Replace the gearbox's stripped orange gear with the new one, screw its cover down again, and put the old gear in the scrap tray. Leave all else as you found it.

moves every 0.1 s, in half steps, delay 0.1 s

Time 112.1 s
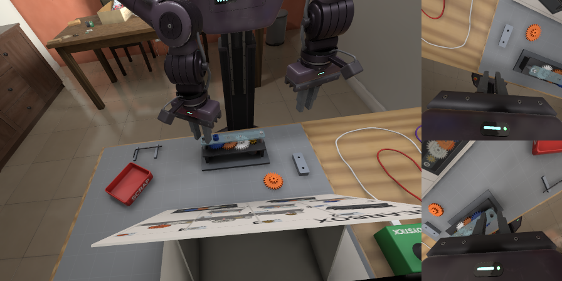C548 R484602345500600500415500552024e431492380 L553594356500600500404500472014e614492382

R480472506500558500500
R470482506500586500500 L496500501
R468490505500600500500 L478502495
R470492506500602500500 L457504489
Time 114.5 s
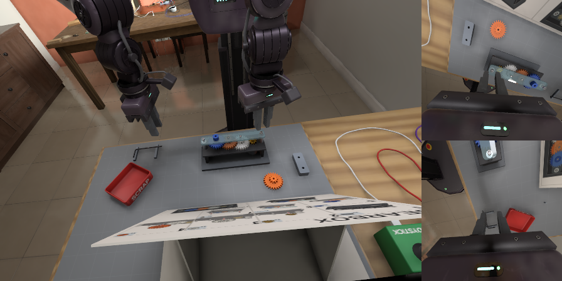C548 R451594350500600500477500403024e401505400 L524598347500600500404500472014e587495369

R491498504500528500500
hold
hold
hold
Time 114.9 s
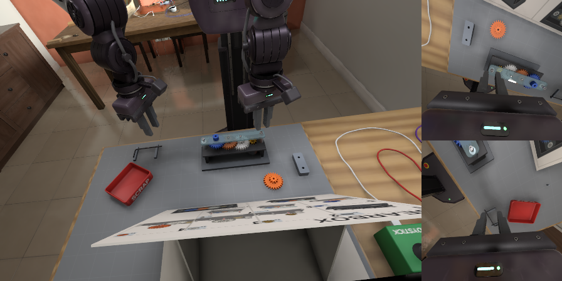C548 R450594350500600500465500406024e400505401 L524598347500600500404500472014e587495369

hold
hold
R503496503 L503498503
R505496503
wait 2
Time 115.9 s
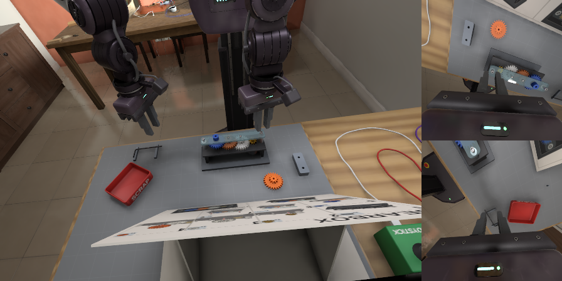C548 R450594350500600500465500406024e400505401 L524601347500600500404500472014e587497368

L502522502
L503510503
R502498502
L502500502
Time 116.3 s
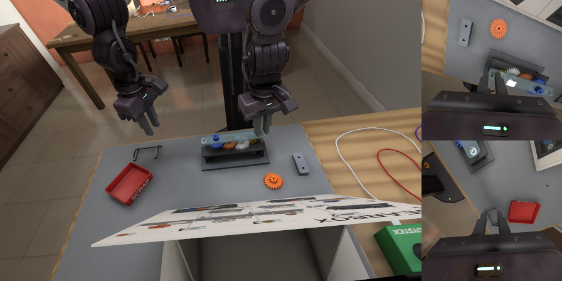C548 R450594350500600500465500406024e400505401 L524604347500600500404500472014e586498367

hold
hold
hold
L502498500498500500486
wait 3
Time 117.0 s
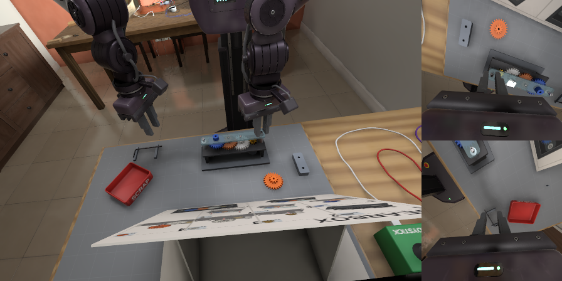C548 R450594350500600500465500406024e400505401 L524604347500600499404500472014e586498367

hold
hold
hold
hold
L503500503500474502500
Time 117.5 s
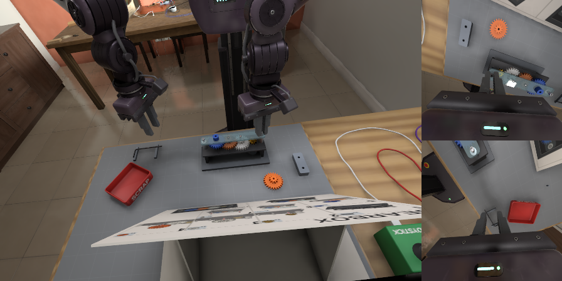C548 R450594350500600500465500406024e400505401 L524604347500600499404500472007e586498367

L503500503500430502500
L503500503502400500500
L502500502502390500500
L502500502500390500500
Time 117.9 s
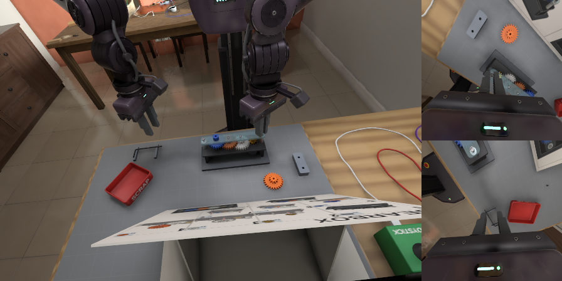C548 R450594350500600500465500406024e400505401 L524604347500600500433500426007e588504366

L502500502500390500500e507524495
L502500502500390502500
L503500503500390502500e500502500
L503500503500390500500
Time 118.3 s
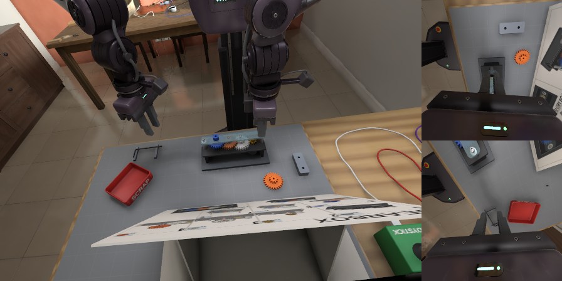C548 R450594350500600500465500406024e400505401 L524604347500600500510500401007e590507366

L503500503500390500500e496502499
L503500503500390500500e496500499
L502500502500390500500e494496499
L502500502500390500500e494500499
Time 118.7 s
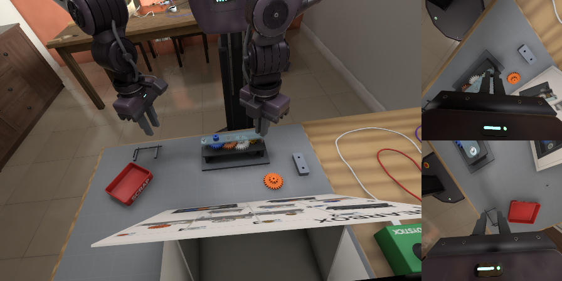C548 R450594350500600500465500406024e400505401 L524604347500600500581500441007e590507366

L502500502500390500500e496502499
L503500503500390500500e496502499
L503500503500390500500
L503500503500390500500e500504498
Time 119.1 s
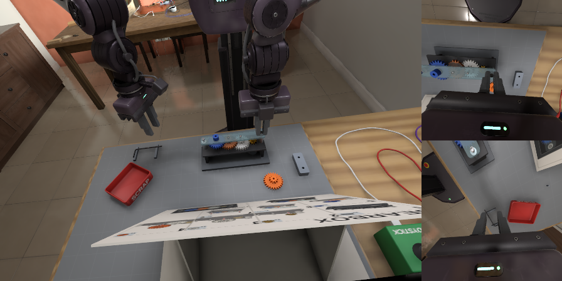C548 R450594350500600500465500406024e400505401 L524604347500600499598500520007e590508366

L503500503500390500500e494498499
L503500503500390500500e492492500
L503500503500390500500
L503500503500390500500e496502499
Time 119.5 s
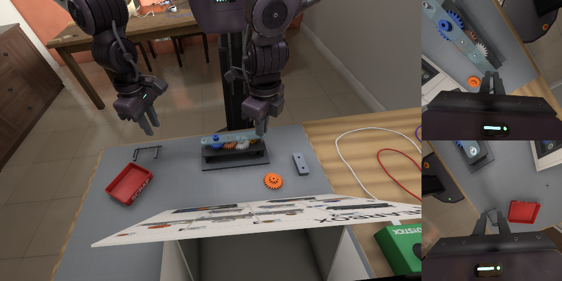C548 R450594350500600500465500406024e400505401 L524604347500600499550500586007e590507366

L503500503500390502500e498500500
L503500503500390500500e496498499
L503500503500390500500e494500499
L503500503500390500500e496502499
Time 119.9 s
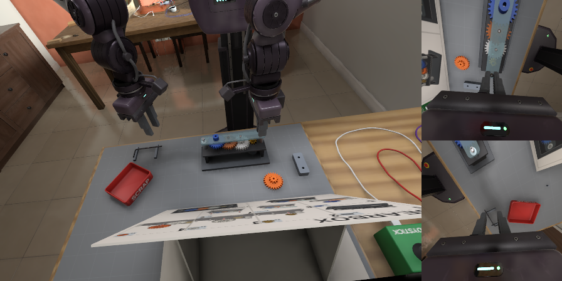C548 R450594350500600500465500406024e400505401 L524604347500600499470501595007e590506366

L503500503502388500500e496502499
L503500503502414500500
L503500503500460500500
L503500503500490500500
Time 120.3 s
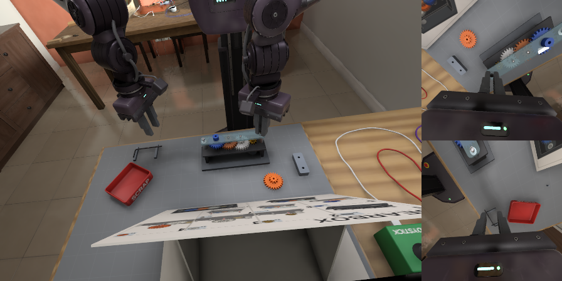C548 R450594350500600500465500406024e400505401 L524604347500600500416500554007e590507366

hold
hold
L503500503500500500514
L503500503500500500507
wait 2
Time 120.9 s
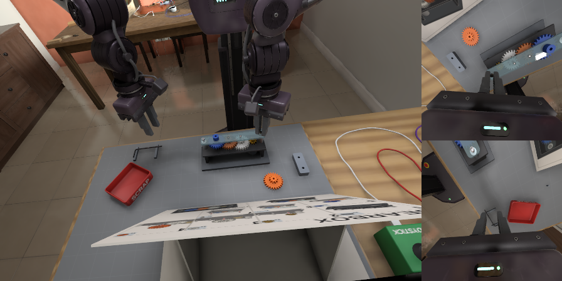C548 R450594350500600500465500406024e400505401 L524604347500600500415500553007e590507366

hold
hold
L500498502500526500500
L500498502500570500500
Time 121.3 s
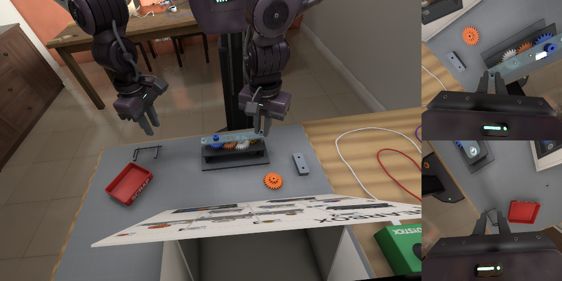C548 R450594350500600500465500406024e400505401 L524604347500600500416500555014e590507366

L502498502500600500500e491476502
L502498502500610502500
L502498500498610502500e485470505
L502498500498610500500
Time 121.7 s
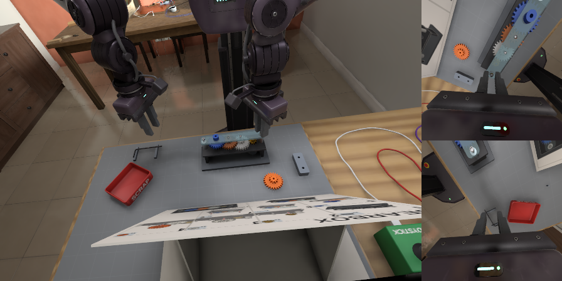C548 R450594350500600500465500406024e400505401 L524604347500600500475500597014e588501367

L502498502500610500500
L502500502500610500500e482472506
L502498500500610500500
L502498502500612500500
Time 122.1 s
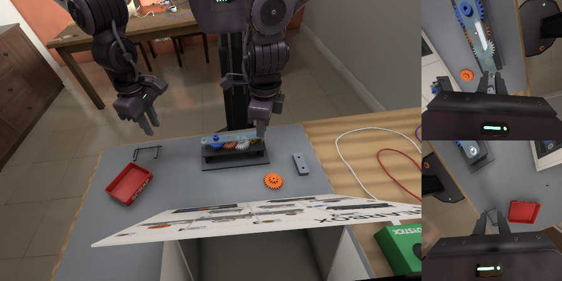C548 R450594350500600500465500406024e400505401 L524604346500600500555500584014e584495368

L502498502498610500500e480472508
L502498502498610500500
L502498500500610500500e489488504
L502498502500610500500e498500500
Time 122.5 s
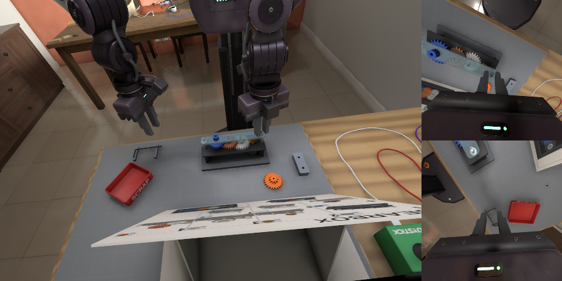C548 R450594350500600500465500406024e400505401 L524604347500600499599500515014e581490370

L503500503500610500500e498502500
L503500503500610500500e500504498
L502498502500610500500e496500499
L502498502500610500500e498502498
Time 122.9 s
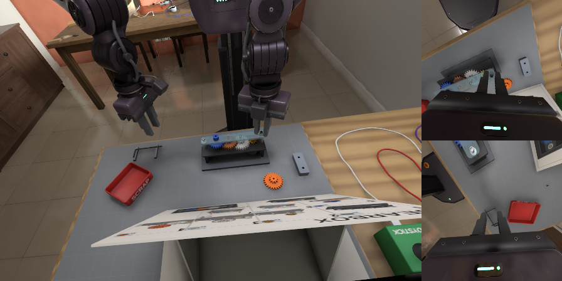C548 R450594350500600500465500406024e400505401 L524604347500600500577500437014e581490370

L502498502500610500500e498504498
L502500502500610500500e498502500
L502500500500610500500e498504498
L503498503500610500500e498502500
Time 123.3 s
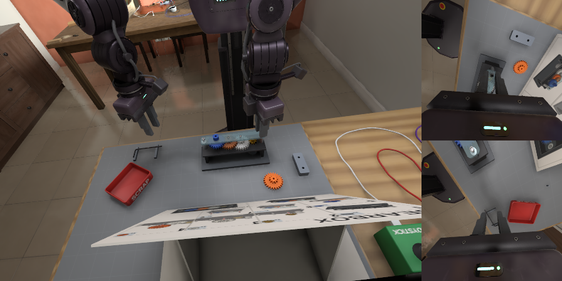C548 R450594350500600500465500406024e400505401 L524604347500600500505500400014e581490370

L503498503500610500500e498502500
L502498502500612500500
L502498500500610500500
L502498502500610500500
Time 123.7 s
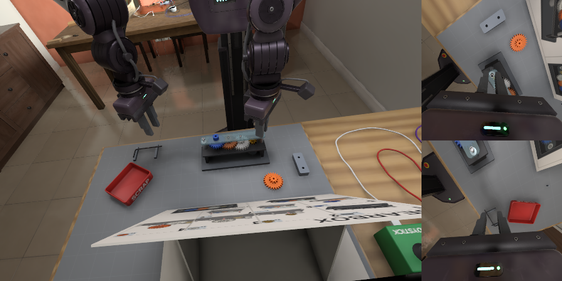C548 R450594350500600500465500406024e400505401 L524604347500600500429500430014e579487371

L502500502500586500500
L502498502500540500500
hold
hold
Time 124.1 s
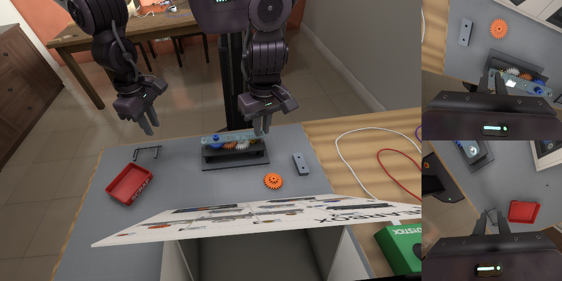C548 R450594350500600500465500406024e400505401 L524604347500600500404500472014e576485372

hold
L502500500500500500486
hold
hold
hold
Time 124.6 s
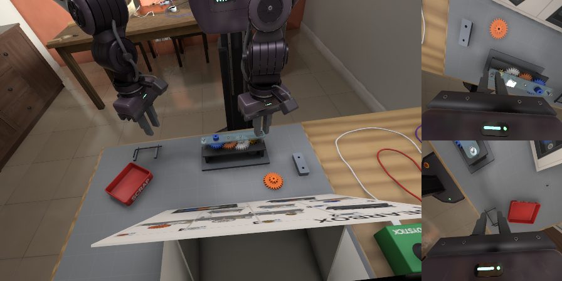C548 R450594350500600500465500406024e400505401 L524604347500600500404500472007e576485372

hold
hold
L502498502498476502500
L502498502498430502500
L502498502500400500500
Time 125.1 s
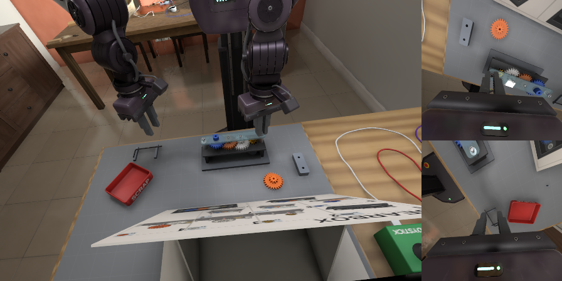C548 R450594350500600500465500406024e400505401 L524604347500600499409500458007e578486371

L502498502502392502500
L502498502500390502500
L502498502500390502500
L502498502500390500500
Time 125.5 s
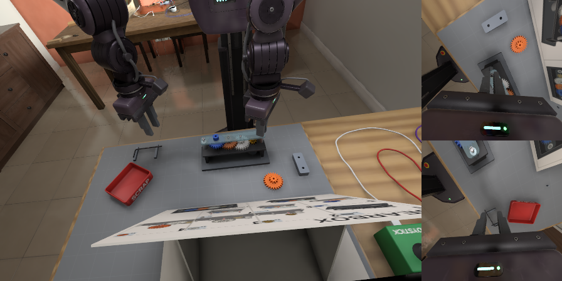C548 R450594350500600500465500406024e400505401 L524604347500600499469500405007e583493369

L502498502500390500500
L502498502500390502500e514526493
L502498502500390502500
L502500502500390500500
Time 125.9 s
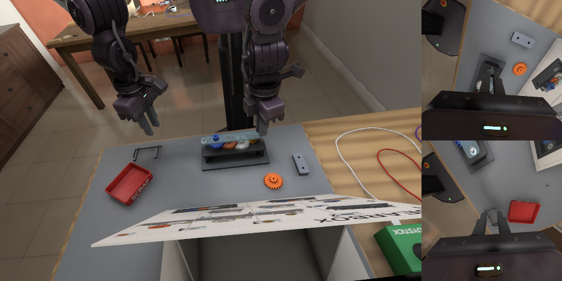C548 R450594350500600500465500406024e400505401 L524604347500600499550500413007e587499367

L503500503500390500500
L503500503500390502500
L503500503500390502500e511526496
L503500503500390500500
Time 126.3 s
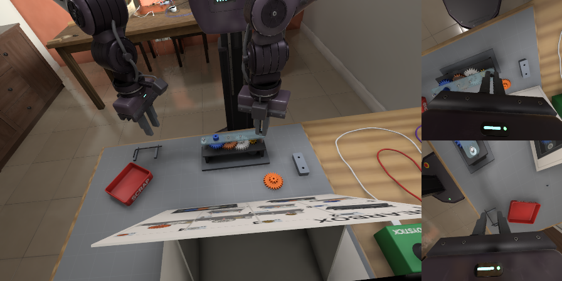C548 R450594350500600500465500406024e400505401 L524604347500600499598500479007e590506366

L503500503500390500500e498510498
L503500503502390500500e496502499
L503500503502390500500e492492500
L503500503500390500500
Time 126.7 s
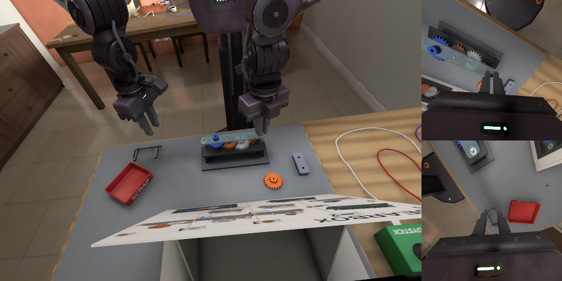C548 R450594350500600500465500406024e400505401 L524604347500600500581500558007e590506366

L503500503500390500500e498508498
L503500503500390500500e494498499
L503500503500390500500
L503500503500390500500e494502499
